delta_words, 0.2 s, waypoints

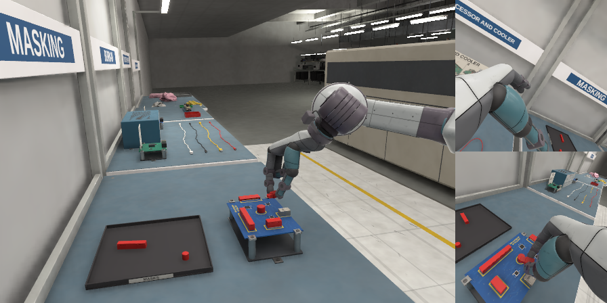R 113 314 790, -28 94 -18, -54 0 84, 2, tips 21 42 153, 24 73 155, 9 56 79. L 247 77 249, -59 34 73, 81 26 53, 119, tips 21 14 152, 30 -130 154, 6 -130 154. Base. Camera 434, -1 26 97, 100 3 0

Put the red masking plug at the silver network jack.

R right 29 down 3 away 1 cw 7 tipright 2 close 2t502507498i501494498m500501499 L right 0 B500500500
